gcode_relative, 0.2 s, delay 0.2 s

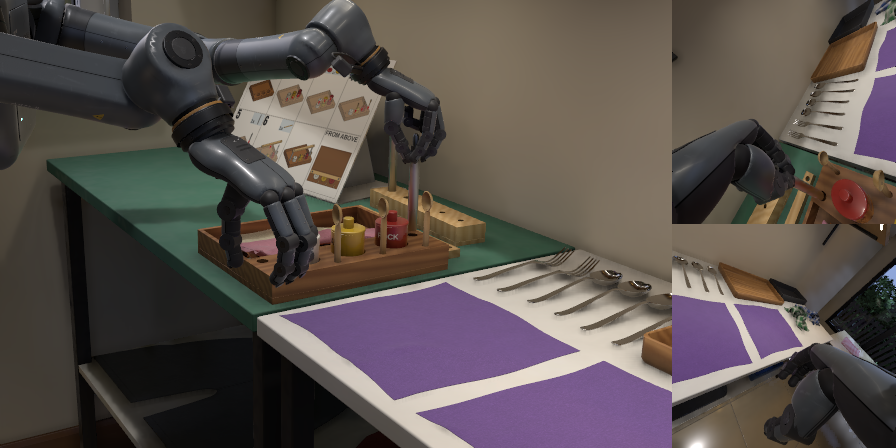R 412 -489 956, 0 -1 -100, 76 -65 0, 55, tips 16 11 124, 27 82 125, 6 83 125, -16 83 121. L 698 -77 971, 9 4 -100, -97 24 -8, 0, tips 17 -37 123, 23 -47 122, 6 -61 125, -14 -43 57. Base. Camera 294 -1378 1264, 20 94 -29, 98 -21 2

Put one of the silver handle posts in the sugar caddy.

T1 G91 G1 X0.0 Y0.0 Z0.0 A0.0 B0.0 C0.0 S55.8
T2 G91 G1 X0.2 Y-0.3 Z-4.4
